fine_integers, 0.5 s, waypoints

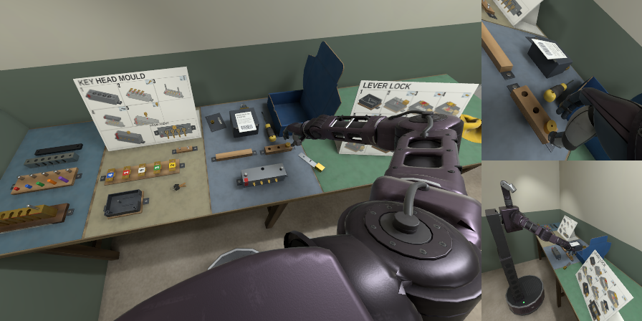R 491 -399 61, 1 0 -100, 100 9 1, 30, tips 12 18 104, 20 61 105, 5 60 105, -8 34 56, -18 33 50. Base. Head -21 58. Camera 115 -29 677, 50 -19 -85, -36 -93 0
49085,-39948,6082,21223,23125,103,2968,1249,1831,10428,1954,6078,10507,549,6039,10486,-849,3408,5556,-1826,3301,5046,0,0,0,-3728,10098

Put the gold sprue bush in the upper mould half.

49085,-39948,3482,21225,23132,94,2496,1256,1968,10429,1954,5834,10556,548,5900,10537,-776,3412,5509,-1767,3304,5005,2,6,0,-3718,10074
